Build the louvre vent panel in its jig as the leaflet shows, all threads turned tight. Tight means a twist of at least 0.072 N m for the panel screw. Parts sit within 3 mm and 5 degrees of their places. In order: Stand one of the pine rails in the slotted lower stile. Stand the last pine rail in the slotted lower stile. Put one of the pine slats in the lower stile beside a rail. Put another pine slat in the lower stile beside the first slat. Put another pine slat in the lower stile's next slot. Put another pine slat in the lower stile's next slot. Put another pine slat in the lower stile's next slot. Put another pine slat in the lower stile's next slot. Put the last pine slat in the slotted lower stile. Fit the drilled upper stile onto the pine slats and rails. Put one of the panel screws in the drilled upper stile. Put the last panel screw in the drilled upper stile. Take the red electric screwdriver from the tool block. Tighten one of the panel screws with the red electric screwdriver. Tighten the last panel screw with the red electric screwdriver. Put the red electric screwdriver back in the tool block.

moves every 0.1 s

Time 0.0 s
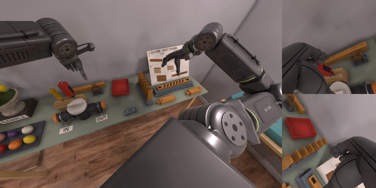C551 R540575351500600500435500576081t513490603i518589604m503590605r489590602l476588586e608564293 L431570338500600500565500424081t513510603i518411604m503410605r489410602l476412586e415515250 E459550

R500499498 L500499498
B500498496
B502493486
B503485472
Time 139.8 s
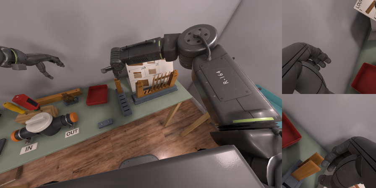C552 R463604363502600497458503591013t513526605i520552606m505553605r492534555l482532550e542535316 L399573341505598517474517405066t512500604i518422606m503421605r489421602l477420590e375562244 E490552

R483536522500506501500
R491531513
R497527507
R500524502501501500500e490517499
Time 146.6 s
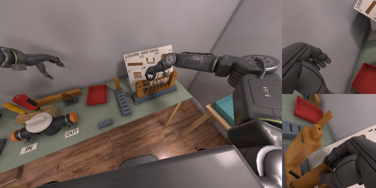C552 R517613367494600502408494538007t513530604i520549605m505549605r491535547l482535543e592551308 L399573341505598517474517405066t512500604i518422606m503421605r489421602l477420590e374561243 E490552

Rt500496500l500499503
Rm500502500r500499506l500498505
R501499499
Rl500500503
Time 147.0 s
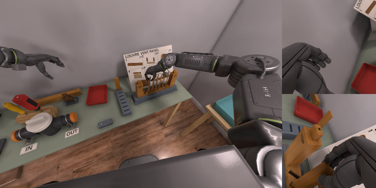C552 R517613367494600502408494538013t513526604i520553606m505552605r491534553l482533548e592551308 L399573341505598517474518405066t512500604i518422606m503421605r489421602l477420590e374561243 E490552

R501498499r500500502l501500501
R501493498r500500502l501500501
R500483497l501500501
R498472492500502500500l500500501
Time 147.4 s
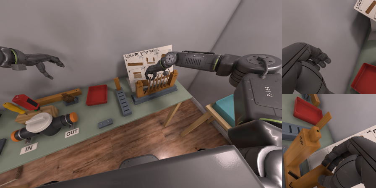C552 R517610367494600502408494538014t513526604i520553606m505552605r491534555l482533549e592550307 L399573340505598517474517405066t512500604i518422606m503421605r489421602l477420590e374561243 E490552

R494462483500504499500l500500501e507476494
R488456472500507499500e507466492
R481453463499510499500e505461491
R470457463499514499500e493457496
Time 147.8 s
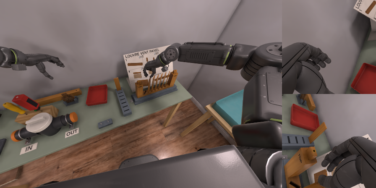C552 R513596359495600502411495545014t513526604i520553606m505552605r491534555l482533550e594541305 L399573340505598517474517405066t512500604i518422606m503421605r489421602l477420590e374561243 E490552

R457465470498518499500e475459505
R445476482498522498500e455461514
R437487494497524498500e439467519
R433494502498526498500
